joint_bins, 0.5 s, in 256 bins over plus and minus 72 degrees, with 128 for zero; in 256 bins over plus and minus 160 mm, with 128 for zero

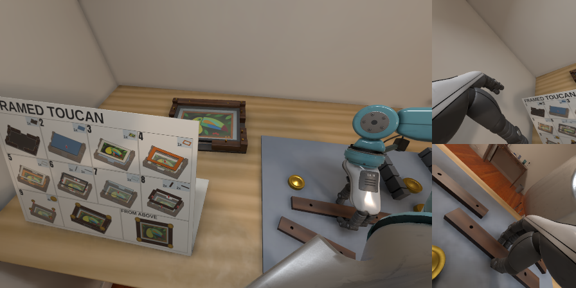R joints 80 110 -93 135 111 -85 -122, 176 -388 23, 0 -1 -100, -78 63 -1, 30, tips 15 24 125, 24 68 126, 6 68 126. L joints 22 139 51 116 117 -72 59, 387 190 483, 31 0 -95, -95 0 -31, 96, tips 15 12 123, 21 -106 124, 4 -106 125. Torso joints 209. Base. Head -28 49. Camera 180 -36 459, 58 -31 -75, -47 -88 0

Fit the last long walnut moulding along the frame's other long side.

129 128 131 129 130 126 130 32 129 138 126 127 122 127 128 122 126 128 128 128 128 128 128 128 255 128 128 128 128 128 128 128 128 128 128 128 128 128 128 128
